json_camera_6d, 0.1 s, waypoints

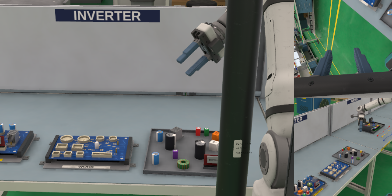R 112 -93 1385, -71 69 -13, 52 65 56, 43. Camera 1578, 0 -92 -38
{"arm": {"position": [0.112, -0.093, 1.385], "rotation": [-0.466, -0.329, 0.822, 0.524, 0.646, 0.556], "gripper": 0.043}}

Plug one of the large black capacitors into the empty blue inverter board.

{"arm": {"position": [0.112, -0.103, 1.411], "rotation": [-0.595, -0.511, 0.621, 0.439, 0.441, 0.783], "gripper": 0.044}}
